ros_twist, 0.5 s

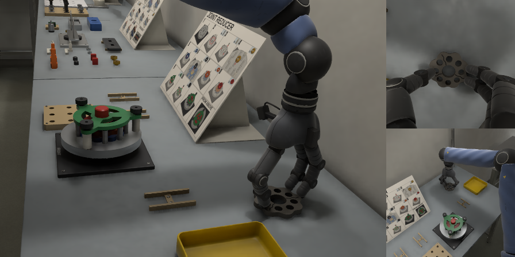R 696 -835 28, 1 1 -100, 100 0 1, 66, tips 0 -45 172, 15 42 172, -15 43 172. Base. Camera 140 -1259 450, 56 72 -41, 81 -58 8

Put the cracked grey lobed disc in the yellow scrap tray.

twist: {linear: {x: -0.001, y: 0.001, z: 0.038}, angular: {x: 0.00, y: 0.00, z: 0.00}}
gripper: {position: 0.051}
thumb: {thumb_x: 0.000, thumb_y: 0.002, thumb_z: -0.002}
index: {index_x: 0.000, index_y: 0.000, index_z: 0.000}
middle: {middle_x: 0.000, middle_y: 0.000, middle_z: 0.000}
cmd_vel: {linear: {x: 0.000, y: 0.000}, angular: {z: 0.000}}
